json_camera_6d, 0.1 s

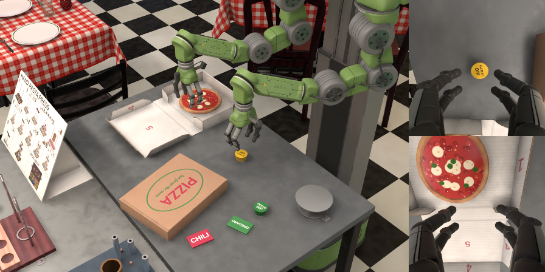R -64 -150 1995, 3 77 63, 59 49 -64, 74, tips 18 -45 147, 18 44 147, -18 44 147, -18 -44 147. L 138 16 1807, 3 77 64, -80 40 -44, 59, tips 19 38 147, 18 -37 147, -18 -36 147, -18 37 147. Base. Camera 1241, -3 -77 -63
{"right": {"position": [-0.064, -0.150, 1.995], "rotation": [0.805, -0.397, 0.441, 0.593, 0.495, -0.636], "gripper": 0.074, "thumb": [0.018, -0.045, 0.147], "index": [0.018, 0.044, 0.147], "middle": [-0.018, 0.044, 0.147], "ring": [-0.018, -0.044, 0.147]}, "left": {"position": [0.138, 0.016, 1.807], "rotation": [0.595, 0.501, -0.629, -0.803, 0.399, -0.442], "gripper": 0.059, "thumb": [0.019, 0.038, 0.147], "index": [0.018, -0.037, 0.147], "middle": [-0.018, -0.036, 0.147], "ring": [-0.018, 0.037, 0.147]}, "base": [0.000, 0.000, 0.000]}

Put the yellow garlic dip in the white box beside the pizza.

{"right": {"position": [-0.064, -0.150, 1.995], "rotation": [0.804, -0.398, 0.442, 0.593, 0.494, -0.635], "gripper": 0.075, "thumb": [0.018, -0.045, 0.147], "index": [0.018, 0.046, 0.147], "middle": [-0.018, 0.045, 0.147], "ring": [-0.018, -0.046, 0.147]}, "left": {"position": [0.142, 0.024, 1.797], "rotation": [0.594, 0.497, -0.632, -0.804, 0.398, -0.443], "gripper": 0.061, "thumb": [0.019, 0.038, 0.147], "index": [0.018, -0.039, 0.147], "middle": [-0.018, -0.038, 0.147], "ring": [-0.018, 0.038, 0.147]}, "base": [0.000, 0.000, 0.000]}
